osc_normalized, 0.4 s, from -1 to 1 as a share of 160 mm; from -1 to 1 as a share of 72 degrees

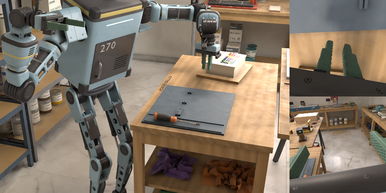R 372 -436 1333, 91 40 -7, 41 -90 15, 110. L 434 304 987, 1 0 -100, -99 -16 -1, 19. Base. Camera 1457 -1217 1678, -62 65 -43, 73 69 -1

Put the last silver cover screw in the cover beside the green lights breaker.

[0.000, 0.000, 0.000, 0.000, 0.000, 0.000, -1.00, 0.133, -0.589, -0.003, 0.004, 0.003, 0.041, 0.66, 0.000, 0.000, 0.000]
